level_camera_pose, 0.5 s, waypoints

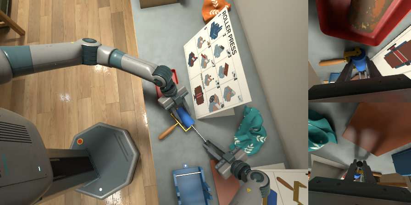R 208 866 38, -44 71 55, -78 0 -63, 24. L 103 862 168, 41 77 -50, 78 0 63, 47. Base. Camera 890, -5 96 27, 100 5 0
R552716260456571555422500437024 L526715292541577450578500563047 B500500500

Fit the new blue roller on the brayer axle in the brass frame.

R541716272456571555422500437000 L526715292541577450578500563037
